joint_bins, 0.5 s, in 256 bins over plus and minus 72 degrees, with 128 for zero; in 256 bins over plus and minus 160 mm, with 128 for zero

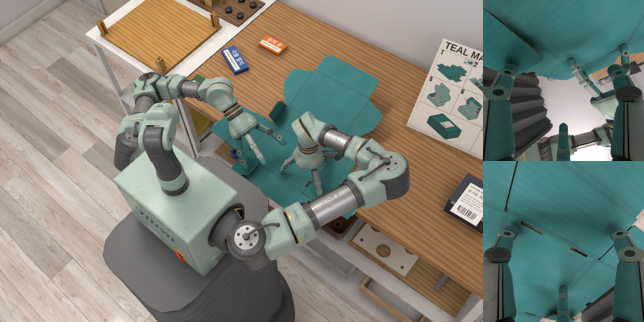R joints 98 29 -106 119 -116 91 61, 408 -100 14, 0 0 -100, -100 -2 0, 142, tips 0 -82 147, 71 41 146, -72 41 146. L joints 60 47 -63 131 -102 68 53, 341 25 82, -12 -78 -62, 99 -9 -7, 142, tips 0 82 147, 72 -41 147, -70 -41 147. Torso joints 313. Base. Camera -248 -616 1346, 35 45 -83, 67 -74 -12

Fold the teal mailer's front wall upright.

128 128 128 128 128 128 128 240 128 128 128 128 128 128 129 129 129 120 153 151 141 153 116 105 255 128 128 128 127 128 128 128 128 128 128 128 128 128
